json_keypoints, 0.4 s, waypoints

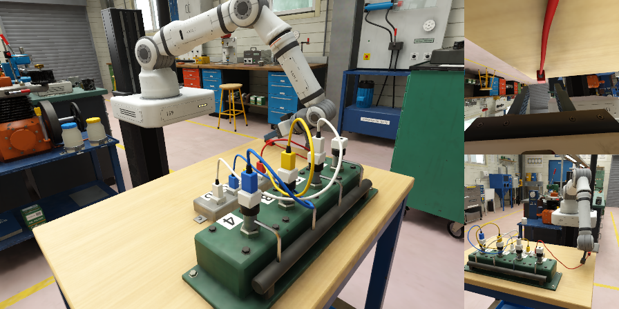R 457 196 41, -86 10 -51, -11 -99 0, 46. Base. Camera 1015 -579 357, -65 66 -38, 72 69 -5
{"arm": {"points": [559.9, 184.4, 101.5, 460.7, 228.8, 41.0, 453.4, 163.5, 40.7]}, "base": [0.0, 0.0, 0.000]}

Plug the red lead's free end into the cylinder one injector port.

{"arm": {"points": [555.2, 184.7, 83.5, 452.7, 223.1, 27.4, 446.7, 169.6, 27.6]}, "base": [0.0, -0.1, 0.000]}
